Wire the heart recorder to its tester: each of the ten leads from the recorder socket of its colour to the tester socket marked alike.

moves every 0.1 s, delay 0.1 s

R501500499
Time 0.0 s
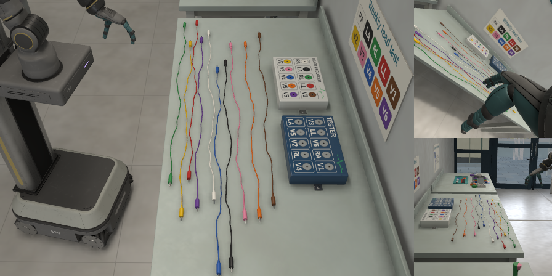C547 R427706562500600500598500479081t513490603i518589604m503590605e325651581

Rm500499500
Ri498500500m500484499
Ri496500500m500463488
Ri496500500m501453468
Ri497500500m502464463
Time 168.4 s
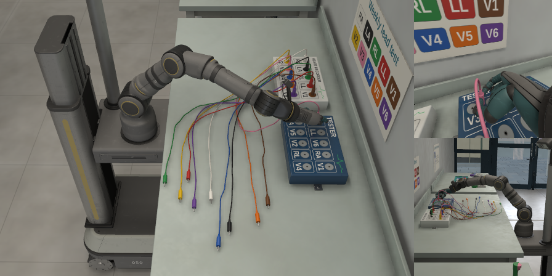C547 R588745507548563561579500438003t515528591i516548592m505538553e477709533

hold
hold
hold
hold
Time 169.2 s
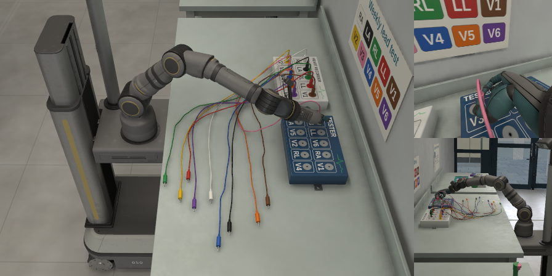C547 R590745510547565559579499438003t515528591i516548592m505538553e478710534

R507505510
R504506505
R502506501
R500506500
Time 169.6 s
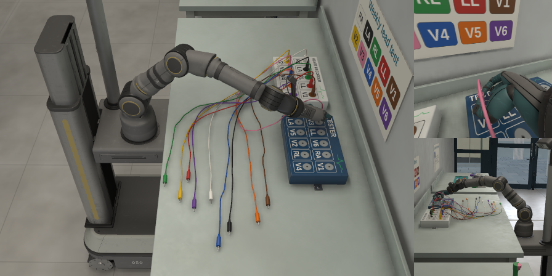C547 R592747512547566558579499438003t515528591i516548592m505538553e479710535

R500506499
R500505500
R500504500
R500504500
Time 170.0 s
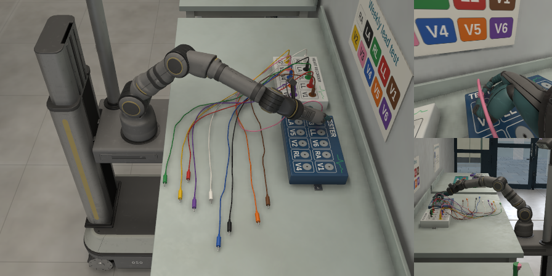C547 R592749512547566558579499438003t515528591i516548592m505538553e479711535

hold
hold
hold
Rt500505498i500495497
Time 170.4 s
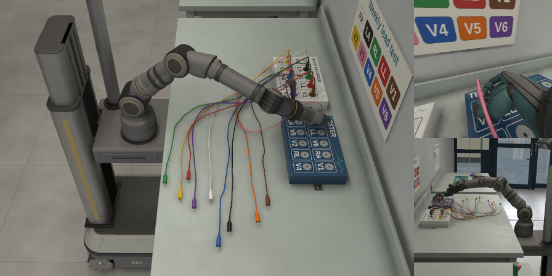C547 R592749512547566558579499438003t516528591i516548592m505538553e479711535

Rt500506497i500494496
Rt500507497i501493496
Rt500508497
Rt501509496i502491495
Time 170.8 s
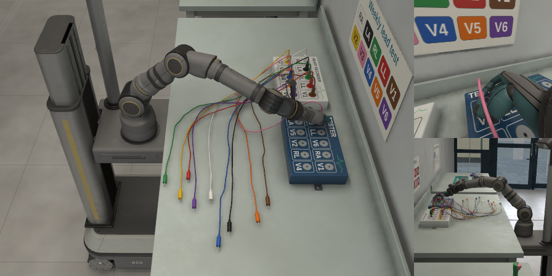C547 R592750512547566558579499438003t515528591i516548592m505538553e479711535

R500501500t501512494i502489493
R500502500t500510495i501490494
R500504500t500507497i501493496
R500505500t500508497i501492496
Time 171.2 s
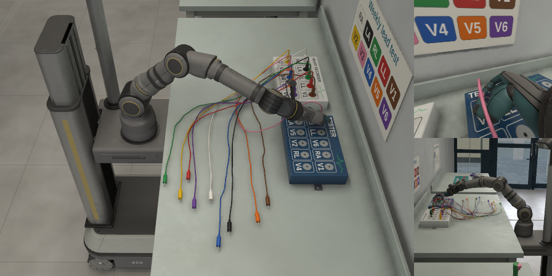C547 R592750512547566558579498438003t515528591i515548591m505538553e479711535

R500505500t501509496i502491495
R500504500t500511495i502490494
R500504501t500512494i502489493
R500504501i502488493
